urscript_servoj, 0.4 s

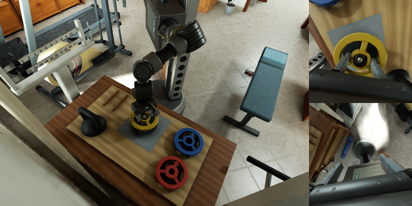R joints 163 2 -105 98 -58 70 -162, 317 11 389, 0 0 -100, 0 -100 0, 110. L joints -8 124 -19 93 -61 32 21, 343 681 114, -1 0 -100, 98 22 -1, 60. Torso joints 641. Base. Camera 445 1147 854, -19 -58 -79, -96 26 4
servoj([2.8418, 0.0264, -1.8255, 1.7067, -1.0178, 1.2208, -2.8261]) # right
rq_move(0) # right
servoj([-0.1412, 2.1557, -0.3260, 1.6211, -1.0567, 0.5515, 0.3584]) # left
rq_move(116) # left
set_torso([0.641])
set_base([0.000, 0.000, 0.0000])

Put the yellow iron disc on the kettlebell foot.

servoj([2.8410, 0.0307, -1.8226, 1.7122, -1.0179, 1.2182, -2.8231]) # right
servoj([-0.1661, 2.0936, -0.3290, 1.6417, -1.0241, 0.4775, 0.3780]) # left
rq_move(140) # left
set_base([0.000, 0.000, 0.0001])
